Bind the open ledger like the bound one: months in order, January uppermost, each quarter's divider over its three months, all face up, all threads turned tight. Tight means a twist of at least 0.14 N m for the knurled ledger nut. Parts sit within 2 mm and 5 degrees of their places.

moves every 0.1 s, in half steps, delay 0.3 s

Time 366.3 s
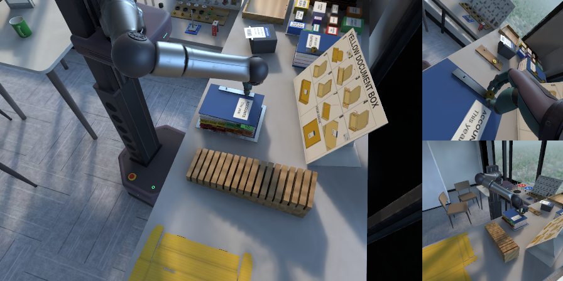C558 R530693430500600501518499598017t514530624i524562625m506562625r489543556l478541551e453605376

R500500500500366500500t500497500r500499503l500499503
R500500500500356500500t501499500r500498507l501497504
R500498500500350500500r500500504l501498505
R497498501500350500500r500500504l500500503
R497496501499348502500r500500502l500501503
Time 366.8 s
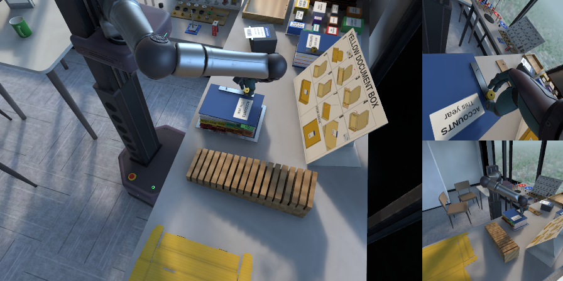C558 R530693430501600500457500590029t514524624i524569625m506569625r490542559l478541554e464610380

R499496502497348501500r500500502l501500502
R500496500497348501500l501500501e558454569
R500498500497350501500r500499501l501500501
R498498499497350501500r500499501l500500501
R498498499500350500500
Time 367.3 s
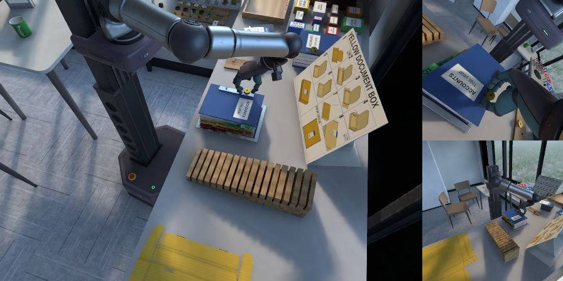C558 R530693430501600501400501508029t515524624i524569625m506569625r490541564l479539559e483610394

R498496499500350500500
R498496499500350500500
R497498501498350499500
R497498501498350499500e454442479
R494498501498350499500
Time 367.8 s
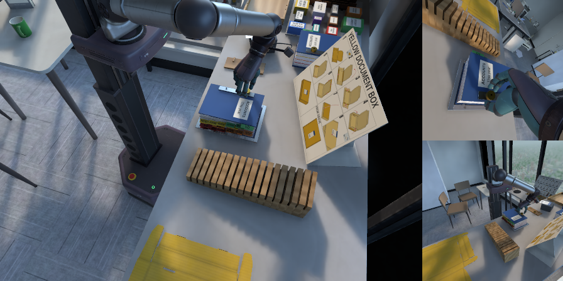C558 R530693430501600501443501418029t515524624i524569625m506569625r490540566l478539560e488599402

R494498501498350499500e422446454
R494498501500348500500
R494498501500348500500e395454445
R494496501501350498500
R494496501499358497500
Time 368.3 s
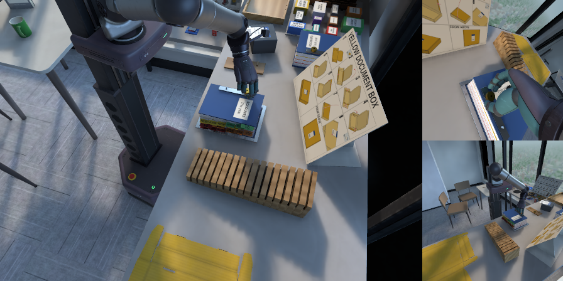C558 R531693429500600501543501410029t515524624i524569625m506569625r490540566l478539560e478587398

R493496500499396497500e427474474
R493498500501440498500
hold
hold
hold
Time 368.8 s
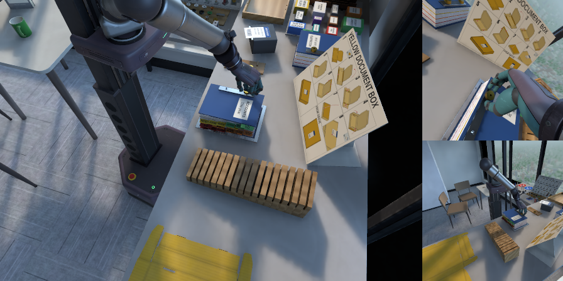C558 R530693430500600500598500480029t515524624i524569625m506569625r490540566l478539560e460578389

R500498500
hold
Rt500505500i500495500m500496500
R500498500498502499500
R500500500498506499500i500495500m500496500
R499500502498518499500t500499500i500495500m500496500
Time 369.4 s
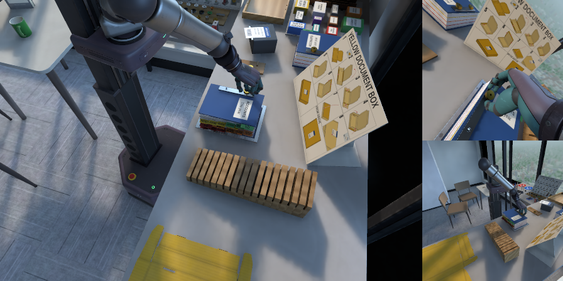C558 R530693430500600501599500486029t515525624i524569625m506569625r490540566l478539560e457578388

R500500500500538500500m500496500
R499500502500576500500t500508498i499497499m500498499e548522511
R498500499500610500500t502524493i498492497m500493497r500500498l501500498
R497498501500634500500t504534487i497487495m500488494r500500497e596544538
R498498499497646501500t506534486i498487495m499487494l501500497
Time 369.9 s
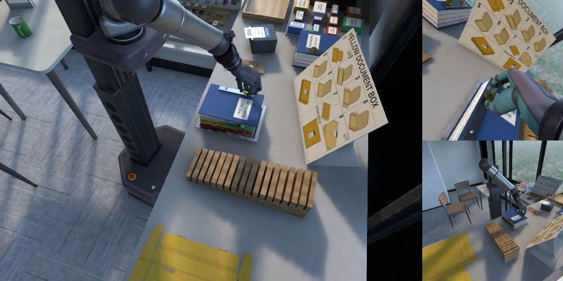C558 R530693430500600500596500473020t515526624i524561625m506562625r490540566l478539560e459579389

R498498499497650501500t506531487i498488495m499488494r500500497
R498498499497650501500t507529488i498490496m499489495r500500497l501500498e589558550
R498498499499650502500t507526490i498491497m500491496l500500498
R498496499499652502500t507524491i498493497m500492496r500500497l500500498
R497496501499652502500t507522493m501492497l500500498e546562521
